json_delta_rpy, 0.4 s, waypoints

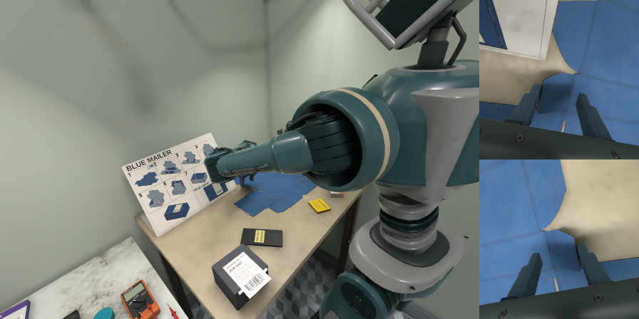R 633 -134 48, 25 15 -96, 21 -97 -10, 52. L 580 122 45, 29 -4 -96, 22 -97 11, 52. Base. Camera -188 521 615, 80 -39 -46, -48 -87 -10

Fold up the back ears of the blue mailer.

{"right": {"position": {"x": -9.3, "y": 45.6, "z": 9.9}, "rotation": {"roll": 4.5, "pitch": 1.3, "yaw": 0.3}, "grip": 0.28}, "left": {"position": {"x": 8.5, "y": -46.5, "z": 11.7}, "rotation": {"roll": -5.3, "pitch": -1.0, "yaw": -0.2}, "grip": 0.27}, "base": {"forward": 0.1, "left": 0.0, "turn_left": 0.0}}
